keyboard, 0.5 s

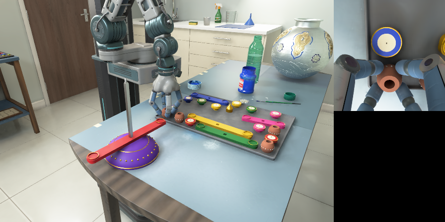R -5 424 854, 0 100 1, 18 1 -98, 33, tips 0 -26 157, 26 0 157, 0 27 158, -27 0 157. Base. Camera 458, 0 45 89, 100 1 0

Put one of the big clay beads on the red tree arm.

> a18 r90 s37 q3 x15
